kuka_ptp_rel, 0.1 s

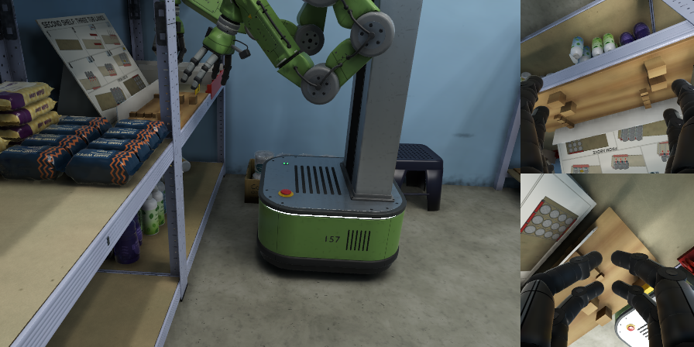R joints -9 5 87 29 110 158 -108, 556 -130 598, 8 -1 -100, -68 -73 -5, 8, tips 19 -12 146, 18 12 146, -18 12 147, -18 -12 146. L joints -14 -48 78 111 114 155 13, 388 123 591, 41 -9 -91, 40 91 9, 126, tips 18 74 147, 18 -74 147, -18 -74 147, -18 74 147. Torso joints 264. Base. Camera 173 1316 817, 4 -92 -39, -100 -6 3

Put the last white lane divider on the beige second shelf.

R: PTP_REL {A1 -3.07, A2 3.51, A3 -2.85, A4 -1.64, A5 2.02, A6 -2.60, A7 11.11}
R: GRIP(7.9)
L: PTP_REL {A1 0.01, A2 -0.05, A3 0.12, A4 -0.05, A5 -0.03, A6 0.05, A7 -0.04}
